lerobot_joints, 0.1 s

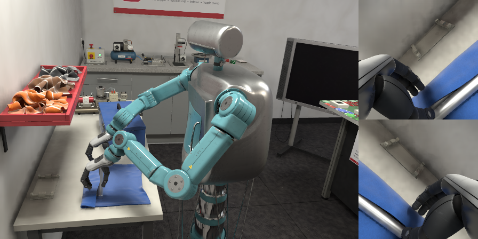R joints 55 32 -73 103 22 -77 70, 508 -120 65, 2 0 -100, 100 -1 2, 35, tips 15 22 124, 21 72 125, 4 72 125. L joints 39 15 -50 98 7 -84 50, 510 70 64, 2 0 -100, -100 1 -2, 35, tips 15 -22 124, 21 -72 126, 4 -71 125. Torso joints 387. Base. Camera 441 1133 768, -21 -91 -37, -98 20 6
{"right_j1.pos": 55.3, "right_j2.pos": 32.0, "right_j3.pos": -73.0, "right_j4.pos": 102.9, "right_j5.pos": 22.1, "right_j6.pos": -76.9, "right_j7.pos": 69.6, "right_grip.pos": 36, "right_thumb_x.pos": 15.2, "right_thumb_y.pos": 21.8, "right_thumb_z.pos": 124.4, "right_index_x.pos": 20.7, "right_index_y.pos": 71.5, "right_index_z.pos": 125.3, "right_middle_x.pos": 4.4, "right_middle_y.pos": 71.5, "right_middle_z.pos": 125.0, "left_j1.pos": 38.8, "left_j2.pos": 14.9, "left_j3.pos": -50.3, "left_j4.pos": 98.0, "left_j5.pos": 7.1, "left_j6.pos": -84.0, "left_j7.pos": 50.4, "left_grip.pos": 36, "left_thumb_x.pos": 15.3, "left_thumb_y.pos": -21.8, "left_thumb_z.pos": 124.2, "left_index_x.pos": 20.7, "left_index_y.pos": -71.6, "left_index_z.pos": 125.6, "left_middle_x.pos": 4.3, "left_middle_y.pos": -71.2, "left_middle_z.pos": 124.9, "t1.pos": 387.4, "forward.pos": 0.0, "left.pos": 0.0, "turn_left.pos": 0.0}

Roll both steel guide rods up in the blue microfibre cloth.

{"right_j1.pos": 55.2, "right_j2.pos": 32.3, "right_j3.pos": -73.0, "right_j4.pos": 102.9, "right_j5.pos": 22.1, "right_j6.pos": -76.7, "right_j7.pos": 69.6, "right_grip.pos": 36, "right_thumb_x.pos": 15.1, "right_thumb_y.pos": 21.4, "right_thumb_z.pos": 124.2, "right_index_x.pos": 20.7, "right_index_y.pos": 71.3, "right_index_z.pos": 125.2, "right_middle_x.pos": 4.4, "right_middle_y.pos": 71.9, "right_middle_z.pos": 125.0, "left_j1.pos": 38.7, "left_j2.pos": 15.3, "left_j3.pos": -50.2, "left_j4.pos": 98.1, "left_j5.pos": 7.2, "left_j6.pos": -83.8, "left_j7.pos": 50.3, "left_grip.pos": 36, "left_thumb_x.pos": 15.3, "left_thumb_y.pos": -21.4, "left_thumb_z.pos": 123.9, "left_index_x.pos": 20.6, "left_index_y.pos": -72.1, "left_index_z.pos": 124.9, "left_middle_x.pos": 4.1, "left_middle_y.pos": -71.7, "left_middle_z.pos": 125.0, "t1.pos": 387.4, "forward.pos": -0.2, "left.pos": 0.0, "turn_left.pos": 0.0}
